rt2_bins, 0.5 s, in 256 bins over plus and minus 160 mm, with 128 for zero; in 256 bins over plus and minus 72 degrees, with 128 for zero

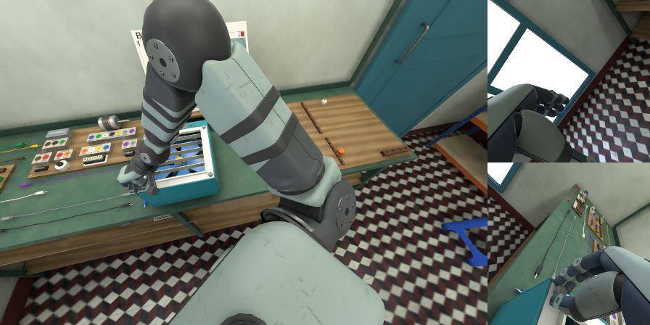R 496 12 146, 6 10 -99, 69 71 11, 9, tips 12 30 104, 20 50 106, 5 52 105, -9 35 49. L 141 590 168, 0 0 -100, -63 -78 0, 81, tips 13 10 103, 18 -89 104, 3 -89 105, -11 -90 102. Base. Head -48 57. Camera 100 -49 640, 36 -40 -84, -74 -68 0

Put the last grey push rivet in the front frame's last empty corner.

0 128 128 132 128 128 128 210 128 123 128 128 132 128 128 133 129 128 128 128 128 128 128 128 128 128 0 128 128 128 128 128 128 128 128 128 128 128 128 128 128 128 128 128
